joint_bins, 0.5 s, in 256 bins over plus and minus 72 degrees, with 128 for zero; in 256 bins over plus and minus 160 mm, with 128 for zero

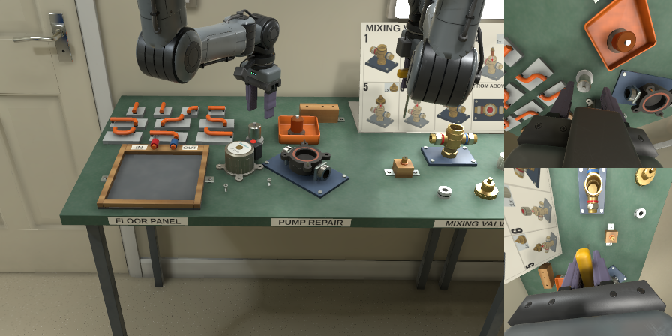R joints -17 -8 15 117 -21 -99 -95, 321 -280 198, 0 0 -100, -99 -17 0, 21. L joints 1 1 -25 84 -17 -84 -3, 385 75 99, 0 0 -100, -71 -71 0, 53. Torso joints 691. Base. Camera -767 89 701, 83 1 -56, 1 -100 0

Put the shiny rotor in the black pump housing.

128 128 128 128 128 128 128 40 126 129 130 130 127 128 127 142 128 128 128 128
